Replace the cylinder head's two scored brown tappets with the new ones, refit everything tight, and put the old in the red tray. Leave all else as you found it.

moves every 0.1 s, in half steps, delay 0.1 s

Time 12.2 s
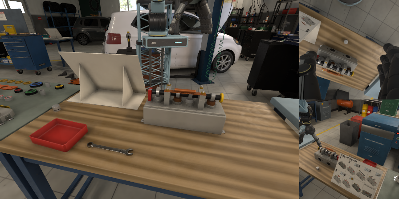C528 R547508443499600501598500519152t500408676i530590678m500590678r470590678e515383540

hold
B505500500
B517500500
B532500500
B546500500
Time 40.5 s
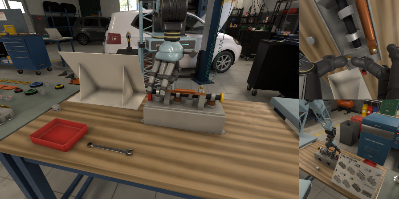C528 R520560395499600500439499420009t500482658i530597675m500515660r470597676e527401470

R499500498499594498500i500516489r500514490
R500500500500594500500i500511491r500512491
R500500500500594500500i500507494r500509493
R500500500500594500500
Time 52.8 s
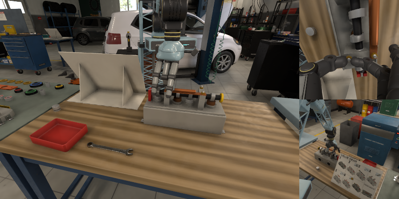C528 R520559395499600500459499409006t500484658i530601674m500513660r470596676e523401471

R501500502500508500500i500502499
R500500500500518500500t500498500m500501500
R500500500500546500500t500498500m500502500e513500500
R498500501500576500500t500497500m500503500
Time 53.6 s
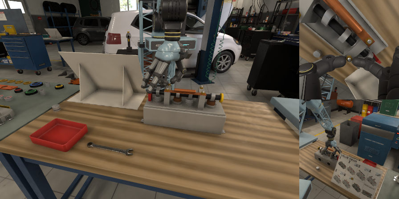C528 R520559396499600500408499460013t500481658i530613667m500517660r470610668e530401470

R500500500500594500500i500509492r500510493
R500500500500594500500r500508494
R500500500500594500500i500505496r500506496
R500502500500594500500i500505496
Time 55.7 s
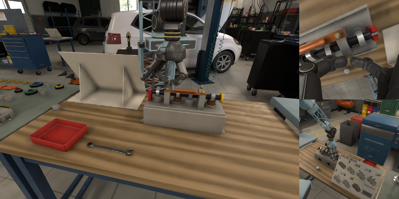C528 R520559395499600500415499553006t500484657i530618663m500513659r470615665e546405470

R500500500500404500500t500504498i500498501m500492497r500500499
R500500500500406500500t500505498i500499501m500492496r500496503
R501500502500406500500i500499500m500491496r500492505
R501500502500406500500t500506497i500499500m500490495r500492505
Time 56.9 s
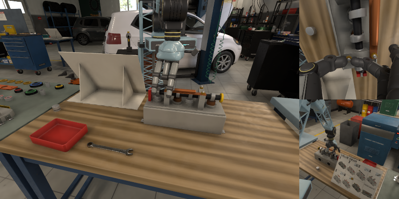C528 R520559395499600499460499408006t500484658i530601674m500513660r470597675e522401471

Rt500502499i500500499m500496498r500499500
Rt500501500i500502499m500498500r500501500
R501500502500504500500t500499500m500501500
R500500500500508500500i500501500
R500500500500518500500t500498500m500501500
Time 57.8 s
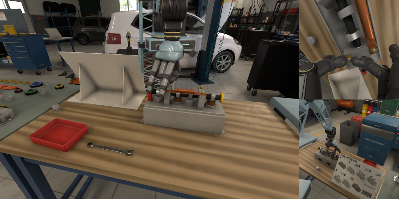C528 R520559396499600499433499426010t500482658i530603673m500516660r470598675e526401471

R500500500500594500500i500513490r500515490
R500500500500594500500r500512491
R500500500500594500500i500508494r500509493
R499500498500594500500r500505495
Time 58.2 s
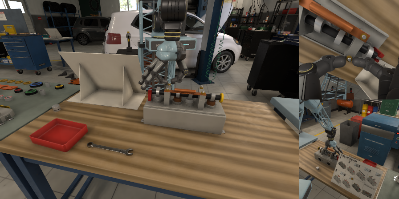C528 R520559396500600500401500484013t500481658i530620661m500517660r470619662e535402470

R500500500500594500500i500502498r500503497
R501502502500594500500i500502498
R500502500501594502500i500503497
R500500500503588500500
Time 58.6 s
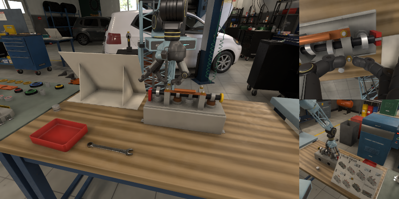C528 R520559396500600500413500550013t500481658i530622659m500517660r470624657e545404470

R500500500500556500500
R497500500500522500500
hold
hold
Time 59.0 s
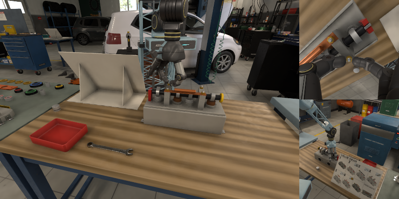C528 R520559396500600501442499581013t500481658i530622659m500517660r470624657e551406469

Rt500502500i500503498m500498500
R500500500500498500500t500501500m500499500
Rt500503499i500501499m500494498r500498502
R500500500500496500500t500501500i500501499m500499500r500501500
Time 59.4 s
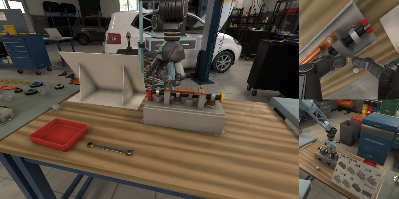C528 R520559395500600501441499581011t500482658i530623658m500516660r470624657e551406469

R500500500500494500500
R500500500500484500500t500502499i500498502m500496498r500498502
R500500500500456500500i500495504m500495498r500495504
R500498500498424501500t500502499i500494505r500495504
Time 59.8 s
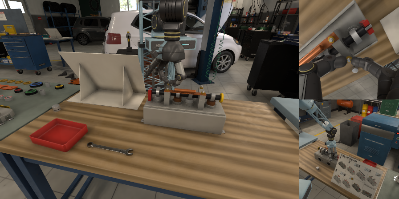C528 R520559395500600501437499578008t500483657i530624657m500514660r470624657e550406469

R500498500498408501500t500502499r500494504e449484505
R500500500500404500500t500503499i500494505m500494498r500493505
R500500500500406500500t500504498i500493505m500494497r500493505
R501500502500406500500i500493505m500493496r500495504
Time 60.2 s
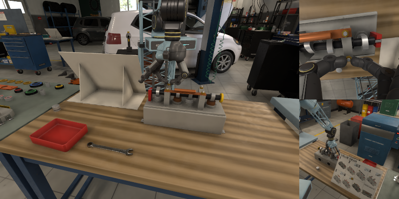C528 R520559395499600500404499529007t500483657i530618663m500513660r470616663e541403470

R503500500500406500500t500505498i500495504m500492496r500494504
R501500502500406500500i500493504m500491495r500492505
R501498502499406498500t500506497m500490495r500492505
R501498502499406498500i500496502r500492505
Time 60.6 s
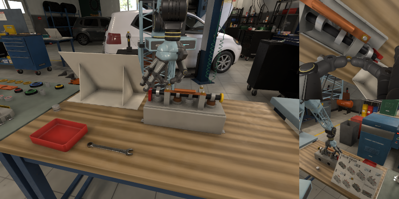C528 R520559395499600500407499462006t500484657i530610669m500513660r470609669e532402470

R501500502500406500500t500505497i500493504m500491495r500492505
R501500502500412500500t500504498i500492504m500492496r500492504
R500500500500442500500
Rt500503498i500495502
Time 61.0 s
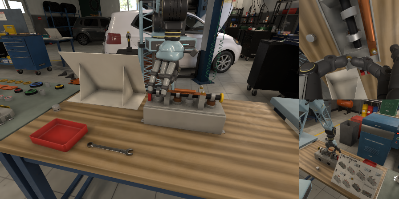C528 R520559395499600499451499413006t500484657i530601673m500513660r470599675e523401471

Ri500496502m500493496r500498501
hold
Rt500502499i500499501m500495498
Rt500501499i500501499m500498499r500501500
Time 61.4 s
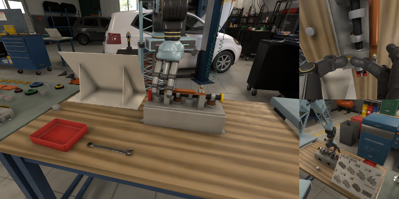C528 R520559395500600499460499409006t500484658i530595676m500513660r470595676e522401471

R501500502500502500500t500499500i500502499m500501500
R501500502500508500500
R500500500500518500500t500498500m500501500
R500500500500546500500m500502500
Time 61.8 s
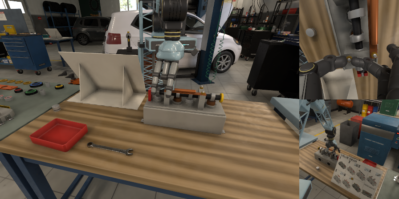C528 R520559395500600499456499410007t500484657i530597675m500514660r470596676e522401471

R500500500500576500500t500498500i500502499m500503500r500501499
R500500500502592499500t500498500i500514492r500514492
R500500500502594499500i500519489r500521487
R498500501500594500500i500519488r500519487
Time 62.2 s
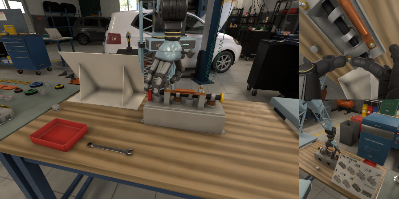C528 R520559395500600500416500445012t500481658i530605671m500517660r470604672e529401471

R500500500500594500500i500514490r500514489
R500500500500594500500i500508493r500509493
R499500498500594500500i500505496
R500500500501594502500i500504496r500503498
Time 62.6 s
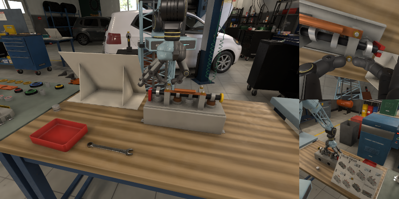C528 R520559395500600500400500510013t500481657i530621660m500517660r470623659e538402470

R501500502501594502500i500504496r500501499
R500502500500594500500i500502498
R500502500500588500500e534512497
R500500500500556500500r500501499
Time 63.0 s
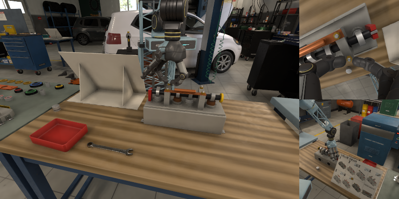C528 R520559395499600500429499570013t500481657i530625657m500517660r470624658e548405470

hold
hold
hold
R500500500t500503500m500497500
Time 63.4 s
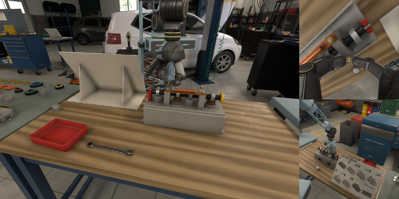C528 R520559395499600500441499581013t500481657i530625657m500517660r470624657e550406470

Rt500501500i500499501m500498499
Rt500505498i500495504m500492496r500496504
R500500500500498500500t500502500i500499500m500498500r500501500
R500500500500494500500t500502499i500501500m500497499r500499500
R500500500500484500500t500505498i500496503m500491496r500497502
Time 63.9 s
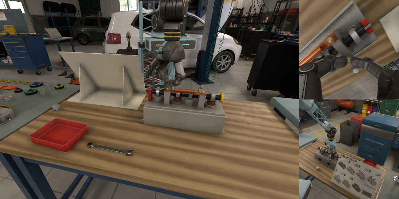C528 R520559395499600500440499580006t500484657i530622659m500514659r470624658e550406470

R500500500500456500500t500508495i500494505m500485491r500493506
R500500500500424500500t500507496i500492506m500486492r500493505
R500500500500408500500t500508496i500492506m500486493r500494504
R500500500500404500500i500492505m500487493r500495503
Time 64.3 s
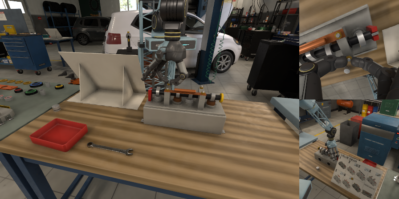C528 R520559395499600500415499552006t500484657i530616663m500514659r470612667e546404470

R500500500500406500500t500507497i500492505m500488494r500499501
R500500500500406500500t500506497i500492505
R500500500500406500500i500493504m500490495r500503498
R500500500500406500500t500505497i500493504
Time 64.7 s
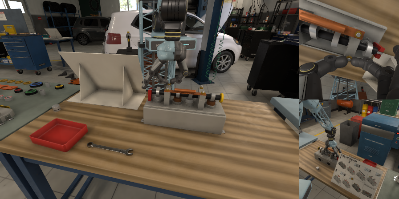C528 R520559395499600500401499487006t500484657i530607670m500514659r470607671e537402470

R500500500499406498500i500493504m500491495
R500500500499406498500t500504498m500492496
R500500500498406501500i500495503
R500500500498412501500i500495503
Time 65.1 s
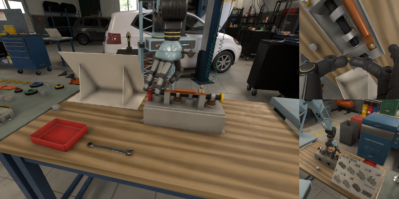C528 R520559395499600500431499427006t500484657i530599674m500514660r470605672e528401471

R501500502500442500500
Rt500503498
hold
Rm500493496
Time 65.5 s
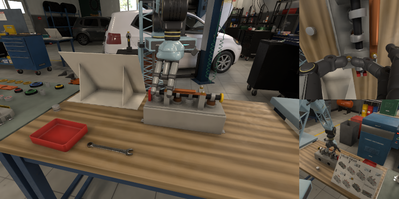C528 R520559395499600499460499408006t500484657i530595676m500514660r470605672e522401471

Rt500502499m500494497r500502499
Rt500501499m500498499r500501500
R500500500500502500500t500499500m500501500
R500500500500508500500
R500500500500518500500t500498500m500501500
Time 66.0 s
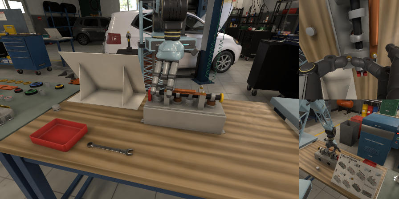C528 R520559395499600499459499409006t500484657i530595676m500514660r470606672e522401471

R500500500500546500500t500497500i500507496m500503500r500505497
R500500500500576500500i500517491r500508495
R500500500500592500500i500517490r500514490
R500500500500594500500i500516489r500509493
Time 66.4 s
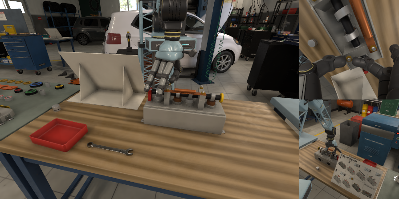C528 R520559395499600499433499426011t500482657i530602673m500516660r470609669e527401471

R500500500500594500500i500514489
R500500500500594500500i500511492r500505496
R500500500500594500500
R500500500500594500500i500503498r500505496
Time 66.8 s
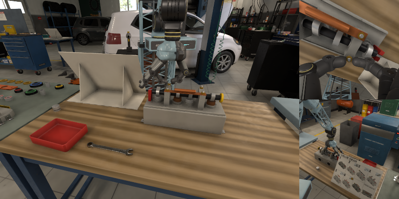C528 R520559395499600500401499484012t500481657i530621659m500517660r470616665e536402470

R500500500502594499500i500501499r500505496e537508497
R500500500502594499500r500505495
R497500500500594500500
R500500500500588500500i500502498r500505496
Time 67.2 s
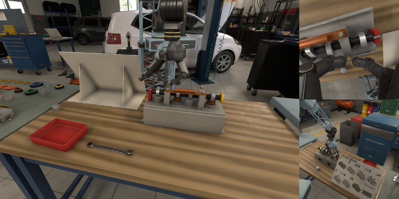C528 R520559395500600501418499557012t500481657i530623659m500517660r470621661e544404470

R501500502500556500500
R500502500
R499502498501502502500i500503497r500503497
R500500500
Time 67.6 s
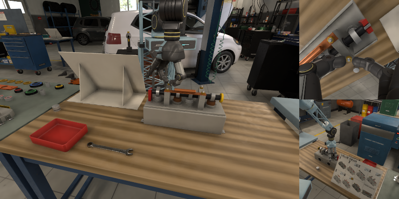C528 R520559395500600501441500581012t500481657i530623659m500517660r470624658e550406470

hold
Rr500503497
hold
Rt500503501i500502498m500497501r500503498
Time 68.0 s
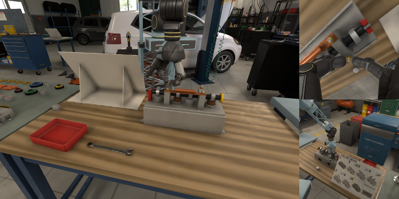C528 R520559396499600501441499581012t500481657i530622659m500517660r470622659e551406469

Rt500501500m500498499
R500500500500498500500t500505498i500499500m500492496r500499501
Rt500502500i500503497m500498500r500501499
R500500500500496500500t500502499i500503497m500497499r500499501
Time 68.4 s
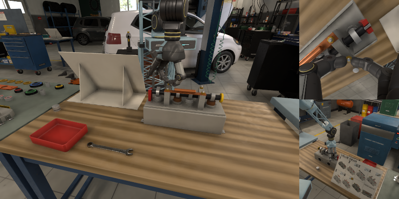C528 R520559396499600501441499580006t500484657i530619662m500513658r470624658e551406469

R500500500500492500500t500505497i500501499m500490495r500496503
R500500500500472500500t500508495i500496503m500486492r500493505
R500500500500440500500t500507496i500494505m500487493r500492506
R500500500499414498500t500508496i500494504r500495504
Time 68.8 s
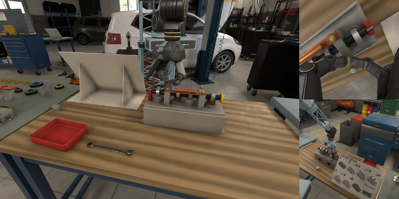C528 R520559395499600501434499575006t500484657i530616664m500513659r470616664e549406469

R500500500499404498500t500507496i500496502m500488494r500498501
R500500500498404501500t500507497i500497502r500499500
R500500500498406501500t500506497i500493504m500490495
R500500500500406500500i500492505r500494503
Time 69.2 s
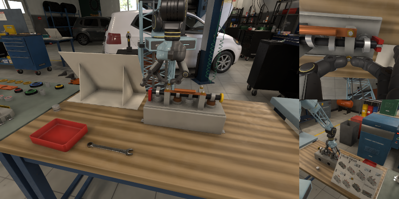C528 R520559395499600500401499512006t500484657i530609669m500513659r470608670e541403470

R500500500500406500500t500505497i500495503m500491495r500492504
R500500500500406500500i500496502m500492496r500492504
R501500502500406500500t500504498r500493504
R501500502500406500500i500497501r500493503
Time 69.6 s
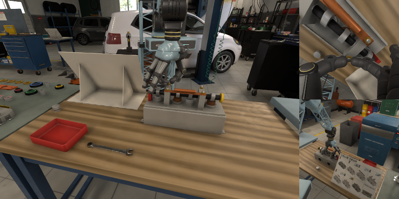C528 R520559395499600500415499447006t500484658i530601674m500513659r470600674e532401470

R501498502499406498500i500497501m500493496r500495502
R500498500499426498500i500497501
R500500500500462500500t500503498i500496502
hold
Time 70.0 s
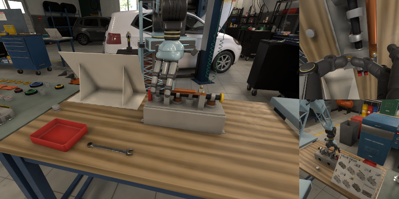C528 R520559395500600499458499409006t500484658i530597675m500513660r470594676e523401471

hold
Rt500502499i500499500m500495498
R501500502500502500500t500501499i500501500m500498499
R501500502500508500500t500499500i500501499m500501500
R500500500500518500500
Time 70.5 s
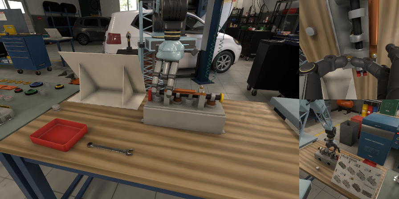C528 R520559395499600499459499409006t500484658i530595676m500513660r470594676e523401471

R500500500500548500500t500498500m500501500
R500500500502576499500t500498500i500503499m500502500r500502499
R501500502502592499500t500497500i500515492r500515492e534502500
R500500500500594500500i500518490m500502500r500519490
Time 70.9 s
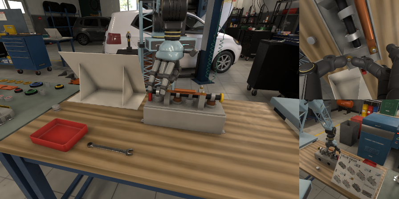C528 R520559395499600500433499426009t500483658i530596675m500515660r470595676e527401471

R497500500500594500500i500516490r500518490
R500500500500594500500i500512492r500513491
R500500500500594500500i500509493r500509493
R500500500500594500500i500507494
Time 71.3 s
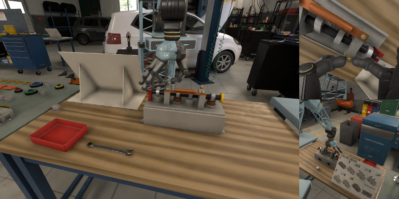C528 R520559395500600500403500476012t500481657i530614665m500517660r470615665e535402470

R500500500500594500500i500505496r500505496
R500502500500594500500r500505496
R500502500500594500500i500502498
R500500500502588499500
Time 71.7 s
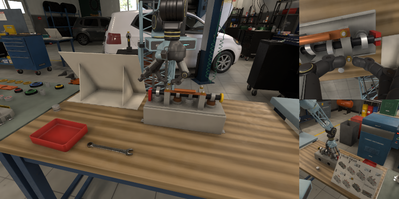C528 R520559395500600500409500542013t500481657i530623658m500517660r470622660e544404470

R500500500501556502500r500502498
hold
R500500500500502500500r500503497
hold
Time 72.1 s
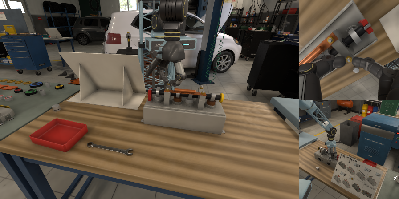C528 R520559395499600501442499581013t500481657i530624657m500517660r470622659e551406470

hold
R501500502500498500500t500502500m500499500r500502498
Rt500505500m500496500
R500500500500498500500t500503499i500498502m500495498r500502498
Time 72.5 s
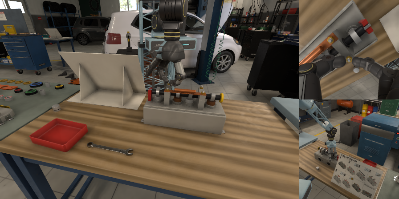C528 R520559395500600500441499581012t500481657i530624657m500517660r470622659e550406470

Rt500500501i500501500m500499500r500503497
R500500500500494500500t500499500m500500501
R500500500500484500500t500502499i500498502m500496499r500502498
R500500500500456500500i500496503r500500499
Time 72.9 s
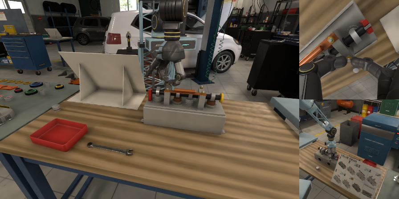C528 R520559395500600500440500580007t500483658i530625657m500514659r470621660e550406470

R500500500500428500500i500496503m500496498r500499500
R500500500498410501500t500503499i500497503m500495498r500499500
R500500500498408501500i500492506m500494497r500501499
R500498500500408500500t500504498m500493497r500501499
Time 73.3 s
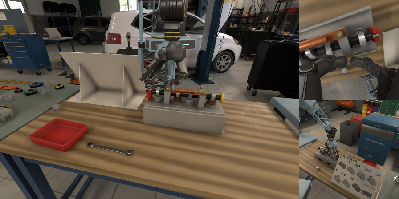C528 R520559396500600501416499553006t500484657i530620661m500513660r470616665e544404470

R502500499500408500500t500505498i500492506m500492496r500501499
R502500499500408500500i500492505m500491496r500499500
R501500502500408500500i500492505r500499501
R500500500500408500500i500492505r500499500
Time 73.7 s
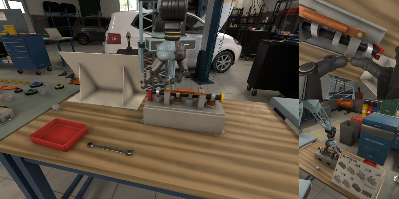C528 R520559395499600500402499482006t500484658i530611668m500513660r470610669e536402470

R500500500500408500500i500492505m500492496
R500500500500410500500t500504498i500493504m500493497
R500500500500416500500t500503498m500494497r500503498e450496503
R501496502499446498500m500495497
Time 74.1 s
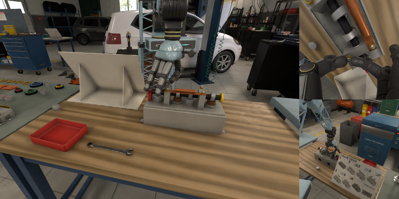C528 R520559395499600500434499425006t500484658i530601674m500513660r470604673e527401471

R500494500499478498500
R501490502m500496498r500506496
R500486500t500502498i500501499r500506496
R500480500i500502498
